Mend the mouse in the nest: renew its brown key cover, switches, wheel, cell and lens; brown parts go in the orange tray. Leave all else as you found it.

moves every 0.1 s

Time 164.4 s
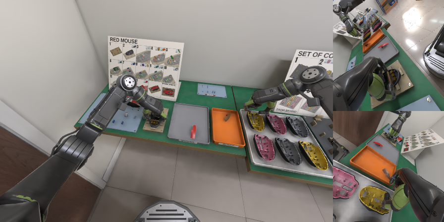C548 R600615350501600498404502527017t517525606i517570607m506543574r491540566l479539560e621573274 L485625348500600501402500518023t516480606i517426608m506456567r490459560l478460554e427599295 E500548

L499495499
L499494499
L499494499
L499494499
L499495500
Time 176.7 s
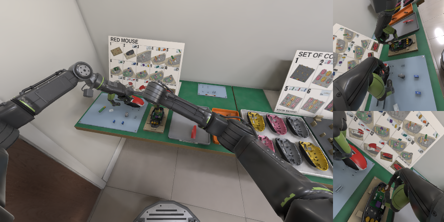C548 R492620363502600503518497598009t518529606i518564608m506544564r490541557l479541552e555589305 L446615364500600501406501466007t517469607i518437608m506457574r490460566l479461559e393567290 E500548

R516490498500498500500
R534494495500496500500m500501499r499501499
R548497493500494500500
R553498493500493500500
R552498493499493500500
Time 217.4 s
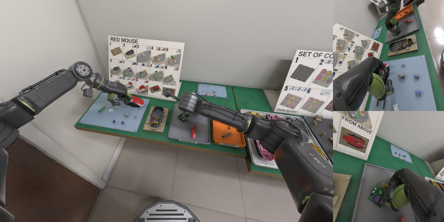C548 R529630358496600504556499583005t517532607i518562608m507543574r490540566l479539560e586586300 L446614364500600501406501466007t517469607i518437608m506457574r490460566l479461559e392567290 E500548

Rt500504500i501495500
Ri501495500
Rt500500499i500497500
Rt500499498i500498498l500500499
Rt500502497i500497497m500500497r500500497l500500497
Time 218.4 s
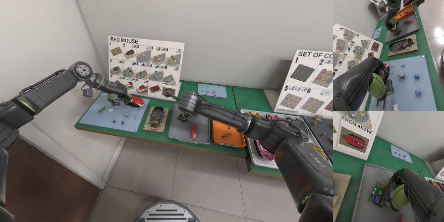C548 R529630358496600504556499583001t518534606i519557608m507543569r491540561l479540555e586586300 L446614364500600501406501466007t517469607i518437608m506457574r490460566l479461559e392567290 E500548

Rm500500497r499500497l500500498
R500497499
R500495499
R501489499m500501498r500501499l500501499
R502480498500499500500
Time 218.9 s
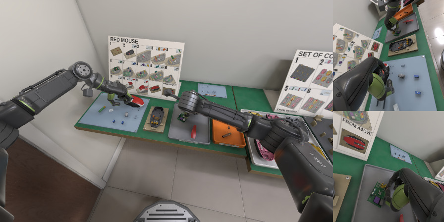C548 R529628358496600504556499583001t518534606i519557608m507544566r490540558l479540553e586585300 L446614364500600501406501466007t517469607i518437608m506457574r490460566l479461559e392567290 E500548

R505478498500498500500
R508484497500497500500r500502499
R513493494500494500500
R520496491500491500500
R528498488500488500500e536491481
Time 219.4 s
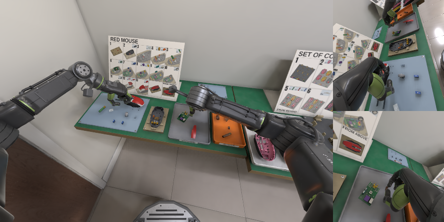C548 R535622356496600503549499587001t518534606i519557608m507544564r490542557l479541552e594582297 L446614364500600501406501466007t517469607i518437608m506457574r490460566l479461559e392567290 E500548

R534499486500484500500
R537498485500483500500
R538499485499483500500
R537498485499482499500
R537499485499482499500
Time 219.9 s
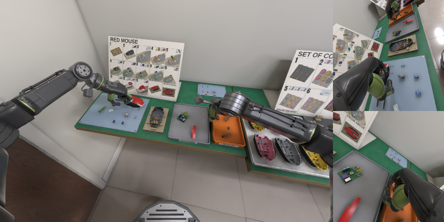C548 R554622348496600501520500598001t518534606i519557608m507544564r490542557l479541552e615576281 L446614364500600501406501466007t517469607i518437608m506457574r490460566l479461559e392567291 E500548

R537498485500483500500
R537499485500483500500
R530501488500486500500
R518504493500492500500
R508510496499496500500
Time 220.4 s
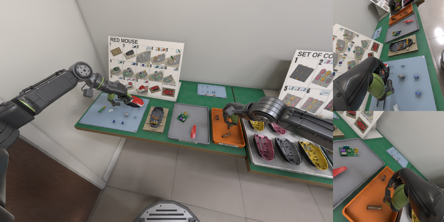C548 R570623343496600499494501600001t518534606i519557608m507544564r490542557l479541552e627568264 L446614364500600501406500466007t517469607i518437608m506457574r490460566l479461559e392568291 E500548

R502515498
R501515499
R500513499
R500508499
hold
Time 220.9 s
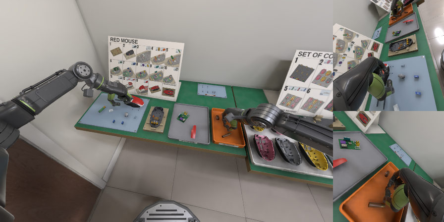C548 R571630342496600498492502600001t518534606i519557608m507544564r490542557l479541552e627570263 L446614364500600501406500466007t517469607i518437608m506457574r490460566l479461559e392567291 E500548

hold
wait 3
R499498500
hold
hold
hold
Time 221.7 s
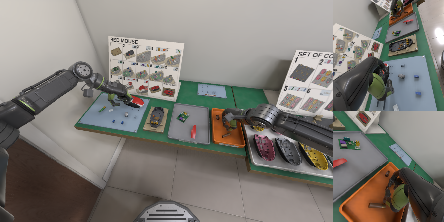C548 R571630342496600498492502600001t518534606i519557608m507544564r490542557l479541552e627570263 L446614364500600501406500466007t517469607i518437608m506457574r490460566l479461559e392567291 E500548

Rt500502500i500498499
Rt499500500i500499500
Rt500498500i500502500
Rt500495501i500505500
Rt501495500i500506500m500500501
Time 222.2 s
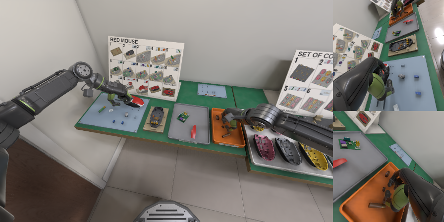C548 R571630342496600498492502600006t518531607i519560608m507544564r490542557l479541552e627570263 L446614364500600501406500466007t517469607i518437608m506457574r490460566l479461559e392567291 E500548

Rt500498500i499505500m500499505r500500502l500499503
Rt500501499m500499507r500497504l500499504
Rm500499507r500498506l500499503
Rm499500505r500500504l500500502
Rr500500504l500500502
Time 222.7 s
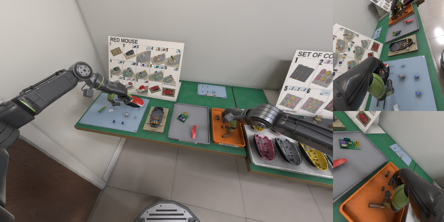C548 R571630342496600498492502600007t518531606i518563608m506543573r490541563l478540556e627570263 L446614364500600501406500466007t517469607i518437608m506457574r490460566l479461559e392567291 E500548

hold
Rm500500501r500500502
Rr500500502l501500502
R499495499t500502500i500497499r500500501l501499502
R499488498t500509497i501491496m500500498r500500499l501500500
R499483498t500504499i500496498m500501500r500500499l500499500
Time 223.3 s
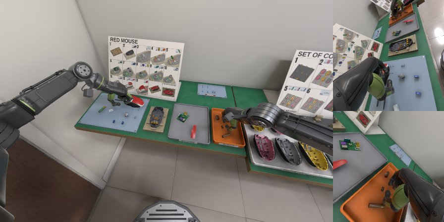C548 R570628342496600498492501600004t518533606i518561607m506543573r490540566l479539559e627569263 L446614364500600501406500466007t517469607i518437608m506457574r490460566l479461559e392567291 E500548

R499484499t501510495i502491495m500501498r500500498l500500498
R498487500t500498501i500500501m500500501r500500501l500500501e501492503
R496490500t501504498i501494498m500500499r500500498l500501499e501494503
R492492500500500501500t500495504i499505504m500500502r500500501l500500502e497501506
R484495501500501501500t499496502e494506511
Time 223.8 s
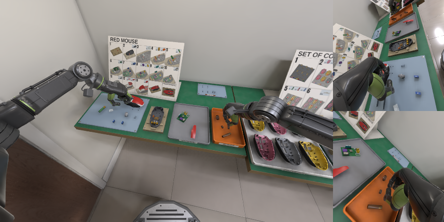C548 R568622342495600498492501600000t518539604i519554605m506543572r490540564l478539558e627567264 L446614364500600501406500466007t517469607i518437608m506457574r490460566l479461559e392567291 E500548

R473497502499502502500l500500501
R460498504498504503500
R452499506498505503500
R449499506498504503500
R449498506498504503500
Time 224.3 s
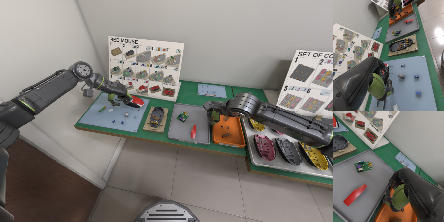C548 R548621345490599496498504600002t517534606i518560608m506544574r490540566l478539559e617574279 L446614364500600501406500466007t517469607i518437608m506457574r490460566l479461559e392567291 E500548

R449498505498505503500e465513535
R450499505498505503500e463510533
R450500505498504503500e461509530
R450499506498504503500e459509528
R450499506498504504500e457508525
